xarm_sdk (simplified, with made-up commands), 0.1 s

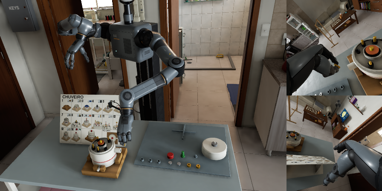R 504 24 1291, 0 0 -100, 100 0 0, 96, tips 17 -13 122, 29 106 123, 6 107 125, -18 107 121. L 615 468 1007, 0 0 -100, -81 -59 0, 0, tips 17 -35 123, 24 -54 125, 6 -45 66, -13 -42 59. Camera 1138 1142 1717, -63 -61 -48, -66 74 -8
right.set_servo_cartesian([504.4, 24.3, 1291.1, 180.0, 0.1, 90.0])
right.set_gripper_position(850)
right.move_thumb(16.9, -12.6, 122.0)
right.move_index(29.1, 106.0, 123.5)
right.move_middle(5.6, 106.9, 124.6)
right.move_ring(-18.0, 106.8, 121.1)
left.set_servo_cartesian([614.8, 468.2, 1006.7, 179.7, 0.0, -54.1])
left.set_gripper_position(0)
left.move_thumb(16.6, -35.3, 123.2)
left.move_index(24.1, -54.4, 124.6)
left.move_middle(5.6, -44.7, 66.3)
left.move_ring(-13.4, -41.6, 59.2)

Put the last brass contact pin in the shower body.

right.set_servo_cartesian([504.8, 24.2, 1290.8, 180.0, 0.0, 90.1])
left.set_servo_cartesian([650.8, 432.8, 1030.5, 179.5, 0.4, -54.1])
left.set_gripper_position(2)
left.move_thumb(18.6, -40.1, 121.8)
left.move_index(23.1, -49.9, 122.9)
left.move_middle(5.6, -44.5, 65.7)
left.move_ring(-13.5, -42.4, 58.9)
